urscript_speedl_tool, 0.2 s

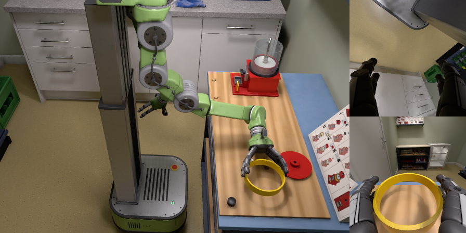R 342 979 714, 2 21 -98, -100 0 -2, 123, tips 19 -70 147, 18 69 147, -18 76 144, -18 -76 144. L -119 1327 1398, -43 87 26, -82 -25 -51, 126, tips 18 74 147, 18 -74 147, -18 -74 147, -18 74 147. Base. Camera 1939, 1 70 71, 100 -1 0

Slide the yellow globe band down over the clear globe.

speedl(in_tool([0.055, -0.026, -0.129, 0.23, -0.01, -0.05]), a=5) # right
rq_move(5) # right
set_thumb([0.000, 0.000, 0.000]) # right
set_index([0.000, 0.000, 0.000]) # right
set_middle([0.000, 0.000, 0.000]) # right
set_ring([0.000, 0.000, 0.000]) # right
speedl(in_tool([0.000, 0.000, 0.000, 0.00, 0.00, 0.00]), a=5) # left
rq_move(0) # left
set_thumb([0.000, 0.000, 0.000]) # left
set_index([0.000, 0.000, 0.000]) # left
set_middle([0.000, 0.000, 0.000]) # left
set_ring([0.000, 0.000, 0.000]) # left
set_base([0.000, 0.000, 0.00])
